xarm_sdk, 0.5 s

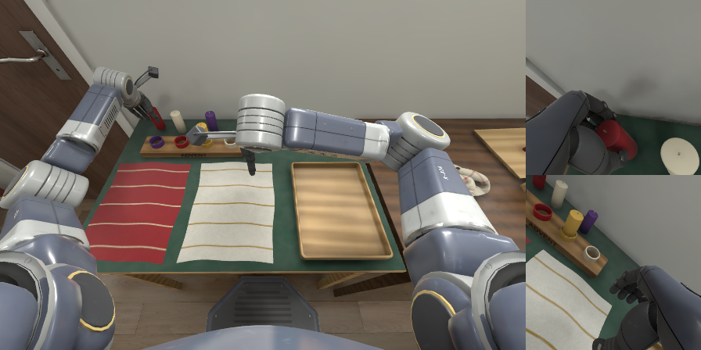R 435 32 161, 0 0 -100, 99 10 0, 66, tips 15 6 125, 22 88 126, 4 87 125, -12 88 122, -27 90 109. L 717 410 74, 13 -17 -98, -78 -63 0, 28, tips 15 -24 124, 22 -67 126, 3 -67 126, -12 -60 122, -28 -62 109. Base. Head 0 55. Camera 107 2 555, 57 0 -82, 0 -100 0
right.set_servo_cartesian([435.1, 31.8, 160.7, 180.0, -0.1, 95.8])
right.set_gripper_position(586)
right.move_thumb(15.3, 6.1, 124.6)
right.move_index(21.6, 87.6, 125.8)
right.move_middle(4.1, 87.1, 125.2)
right.move_ring(-12.3, 87.7, 122.1)
right.move_little(-27.1, 90.0, 108.9)
left.set_servo_cartesian([717.0, 410.5, 73.6, -180.0, -12.3, -51.3])
left.set_gripper_position(249)
left.move_thumb(14.8, -24.3, 124.3)
left.move_index(22.0, -67.5, 125.8)
left.move_middle(3.5, -67.2, 125.9)
left.move_ring(-12.3, -59.7, 121.7)
left.move_little(-27.9, -61.7, 109.5)
base.move(0.0, 0.0, 0.0)
head.move(0.0, 55.0)

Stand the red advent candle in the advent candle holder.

right.set_servo_cartesian([434.8, 31.6, 160.8, 180.0, -0.1, 95.8])
right.move_thumb(15.6, 6.3, 124.5)
right.move_index(21.6, 87.8, 125.8)
right.move_middle(4.2, 87.3, 125.2)
right.move_ring(-12.3, 87.9, 122.1)
right.move_little(-26.9, 90.0, 108.7)
left.set_servo_cartesian([655.3, 343.3, 113.9, -179.7, -11.8, -63.9])
left.set_gripper_position(116)
left.move_thumb(17.0, -49.7, 116.4)
left.move_index(20.2, -51.5, 120.9)
left.move_middle(4.0, -57.3, 122.6)
left.move_ring(-12.3, -59.3, 121.7)
left.move_little(-27.9, -61.6, 109.5)
base.move(-0.1, 0.2, 0.0)
